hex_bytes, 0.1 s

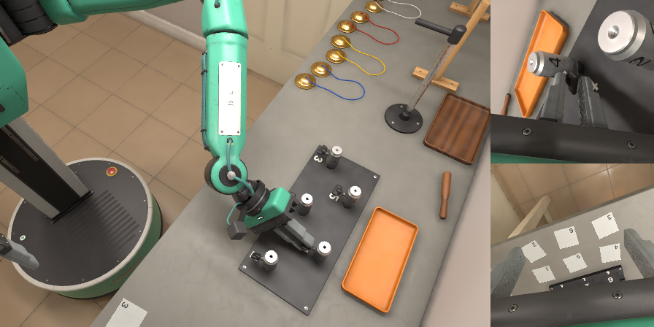R -337 454 75, 0 100 0, 70 0 72, 110. L 112 652 207, 73 52 -45, -56 83 3, 16. Camera 694, 0 86 51, 100 1 0

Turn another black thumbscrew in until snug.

8008008008008008000007FD7FE7D280A7EE635C91
